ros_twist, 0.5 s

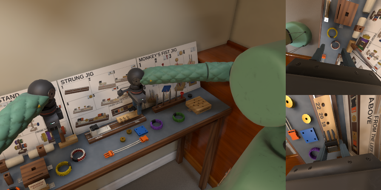R 795 -229 69, 1 0 -100, 98 -18 0, 35. L 762 212 202, -1 0 -100, 98 -18 0, 54. Camera 25 376 871, 62 -52 -58, -65 -76 -2

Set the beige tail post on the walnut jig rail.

right_twist: {linear: {x: 0.000, y: -0.001, z: -0.025}, angular: {x: 0.00, y: 0.00, z: 0.02}}
right_gripper: {position: 0.025}
left_twist: {linear: {x: 0.000, y: -0.001, z: 0.000}, angular: {x: 0.00, y: 0.00, z: 0.00}}
left_gripper: {position: 0.054}
